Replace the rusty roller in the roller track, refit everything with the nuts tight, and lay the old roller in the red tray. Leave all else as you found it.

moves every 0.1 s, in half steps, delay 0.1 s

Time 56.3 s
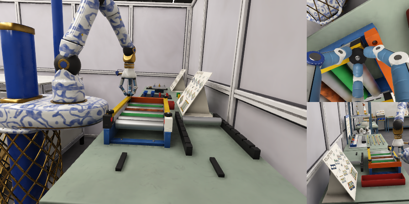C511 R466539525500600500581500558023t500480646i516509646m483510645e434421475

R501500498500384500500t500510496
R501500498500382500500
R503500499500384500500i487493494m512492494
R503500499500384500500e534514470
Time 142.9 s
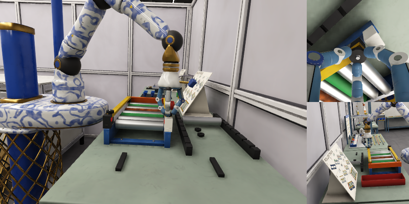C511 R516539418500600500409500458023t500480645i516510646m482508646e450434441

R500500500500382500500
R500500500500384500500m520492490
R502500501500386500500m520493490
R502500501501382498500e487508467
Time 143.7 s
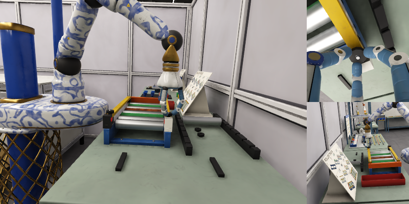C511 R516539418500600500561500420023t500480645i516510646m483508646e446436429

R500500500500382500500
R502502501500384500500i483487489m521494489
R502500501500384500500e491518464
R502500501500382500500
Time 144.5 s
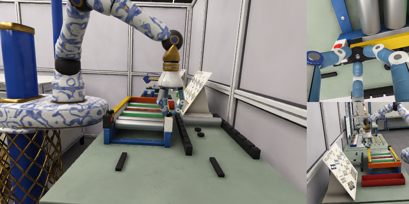C511 R516539418500600500565500576022t500480645i517508646m484509645e441444414

R500502500500384500500e494530467
R500502500500386500500
R500502500498384499500e495532470
R499502502498384499500
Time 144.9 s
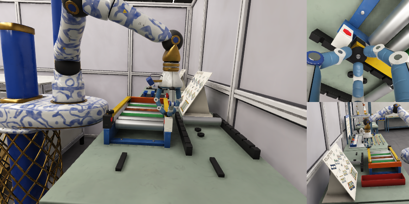C511 R516539418500600500481500598022t500480645i518509646m484509645e440450408

R500502500500384500500
R500502500500392500500e497532475
R500502500500434500500
R500502500500478500500
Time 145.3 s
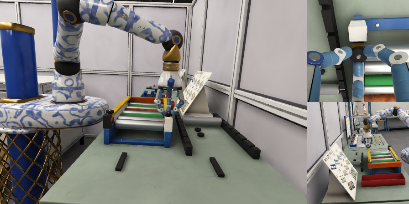C511 R516539418500600500413500549022t500481645i517509646m484510645e439457402

Rt500512495i480489489m518492490
R500502500500500500500
Rt500509496i484492492m514494493
R500500500t500503499i495497498m505498498
R500498500500502500500t500499500i501500500m500501500
R500496500500504500500t500499500i501500500m499501500
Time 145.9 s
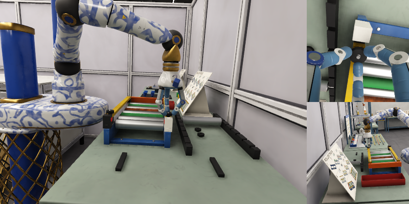C511 R516539418500600500408500540023t500480645i518510646m484510646e439457401

R500496500500512500500t500498500i501501500m499501500
R500496500500550500500t500498500i502501500m499501500
R500498500502594501500t500496500i503502500m497502500
R500500500502614501500t500498500e504472523
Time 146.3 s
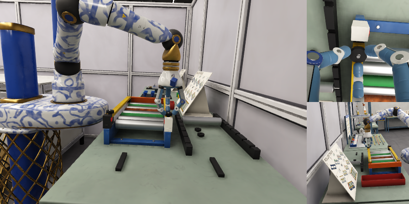C511 R516538418500600500417500555028t500478646i520510647m482511646e439456403

R500500500500618500500t500498500i503502500m496502500
R500498500500618500500t500498500m497501500e505472526
R499498502502616501500t500497501i502502500m497501501
R500500500502616501500
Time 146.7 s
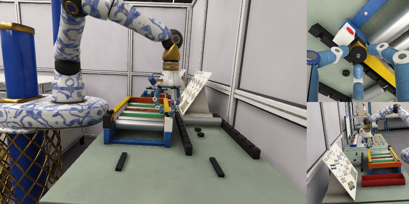C511 R516538418500600500489500599035t500475646i523513647m478513646e439449408

R500498500502616501500
R500498500502618501500e508478529
R500500500502618501500t500499500m499500500
R500500500500616500500
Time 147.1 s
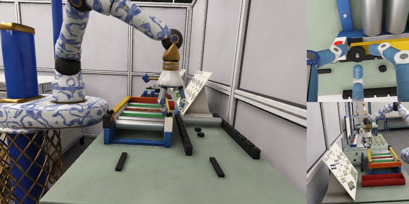C511 R516538418500600500571500570039t500473647i524514647m477514647e441443415

R500498500500616500500
R500498500502616501500e508486527
R500500500502616501500
R500500500502614501500
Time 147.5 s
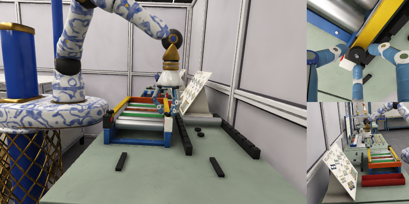C511 R516538418500600500599500488040t500472646i524514647m476514647e443439423

R500498500500614500500
R501498498500618500500e508488527
R498500499502616501500
R498500499502616501500
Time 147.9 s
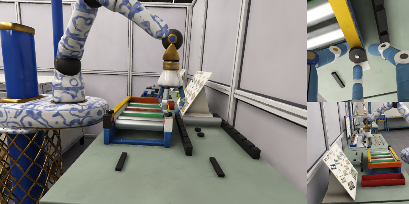C511 R516538418500600500553500415040t500472646i524514647m476514647e446436429

R500500500500616500500
R500500500499616502500e511494526
R500498500499616502500
R500500500500616500500
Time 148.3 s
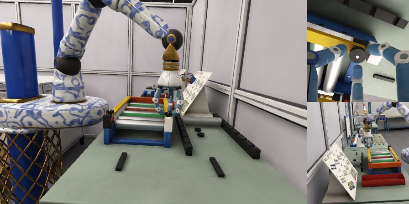C511 R516538418500600500467500406040t500472646i524514647m476514647e448434435

R499504502500616500500
R500504500500618500500e511500522
R500504500500608500500
R500502500500566500500
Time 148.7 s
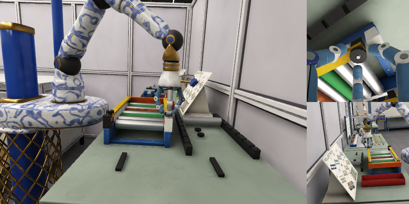C511 R516538418500600500406500467040t500472646i524514647m476514647e450434441

hold
hold
hold
Rt500505500i496498500m505497500
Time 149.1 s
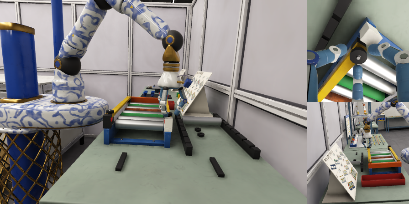C511 R516538418500600500400500496040t500472646i524514646m476514647e451434443

R498500499500498500500
Rt500505500m505497500
R500500500500498500500t500505500i496498500m504498500
R500500500500496500500t500502500i498499500m503499499
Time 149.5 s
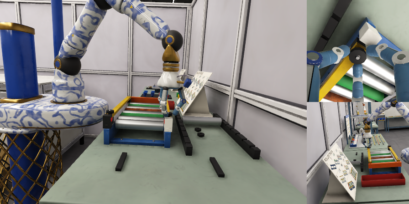C511 R516538418500600500400500495030t500477646i521512646m480511647e451434443

R500500500500490500500t500506498i491495497m510495496
R500498500500450500500t500511495i485491493m516491492
R500498500500406500500t500510495i487492493m515492492
R500498500500386500500i487492493
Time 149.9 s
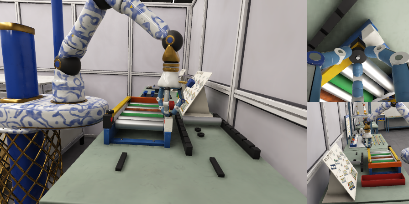C511 R516539418500600500405500468024t500480646i517511646m483509646e451434442

R500498500498382499500t500510495i486491492m516492491e487504469
R500498500499384497500t500512494i484490491m518491490
R500498500501384498500t500513494i483489490m519490489
R500498500500382500500
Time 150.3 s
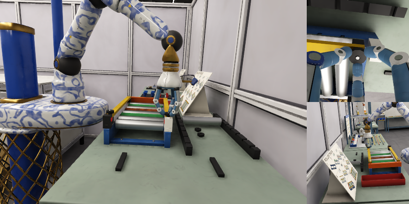C511 R516539418500600499466500406023t500480645i517510646m483509646e448434436

R500498500500384500500
R500498500500384500500e489510468
R500498500500384500500
R500498500500386500500
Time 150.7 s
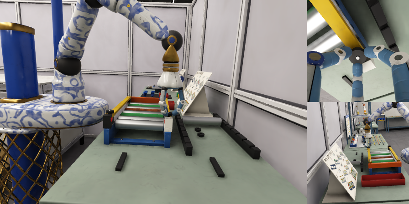C511 R516539418500600500552500415023t500480645i517510646m483509646e446436430

R500498500500384500500e489514468
R500500500500382500500
R500500500500384500500
R500498500498384499500e488518465
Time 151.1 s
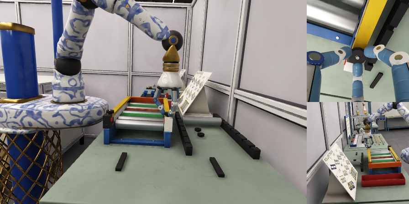C511 R516539418500600500599500487023t500480645i517510646m483509646e444439423

R500498500498382499500
R500500500500384500500
R500500500500386500500
R500500500500384500500e490526466
